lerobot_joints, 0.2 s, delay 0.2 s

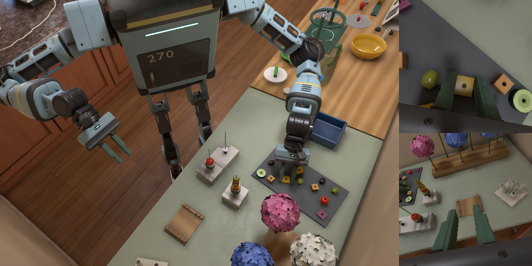R joints 52 77 -36 138 -120 47 28, 449 -242 291, 67 46 -58, 57 -82 0, 24. L joints 56 48 -57 92 54 -51 -173, 552 266 26, 45 -27 -85, -51 -86 0, 27. Torso joints 476. Base. Camera 941 -108 972, -59 11 -80, 28 96 -7
{"right_j1.pos": 51.7, "right_j2.pos": 76.6, "right_j3.pos": -35.6, "right_j4.pos": 137.8, "right_j5.pos": -120.4, "right_j6.pos": 47.3, "right_j7.pos": 28.1, "right_grip.pos": 22, "left_j1.pos": 55.7, "left_j2.pos": 47.9, "left_j3.pos": -57.0, "left_j4.pos": 92.3, "left_j5.pos": 53.8, "left_j6.pos": -51.2, "left_j7.pos": -172.6, "left_grip.pos": 25, "t1.pos": 475.6, "forward.pos": 0.0, "left.pos": 0.0, "turn_left.pos": 0.0}

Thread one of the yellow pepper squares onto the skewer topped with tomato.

{"right_j1.pos": 51.6, "right_j2.pos": 76.6, "right_j3.pos": -35.6, "right_j4.pos": 137.8, "right_j5.pos": -120.3, "right_j6.pos": 47.2, "right_j7.pos": 28.1, "right_grip.pos": 22, "left_j1.pos": 57.8, "left_j2.pos": 49.5, "left_j3.pos": -56.0, "left_j4.pos": 97.8, "left_j5.pos": 53.6, "left_j6.pos": -56.2, "left_j7.pos": -168.3, "left_grip.pos": 22, "t1.pos": 475.6, "forward.pos": -0.2, "left.pos": -0.2, "turn_left.pos": 0.0}
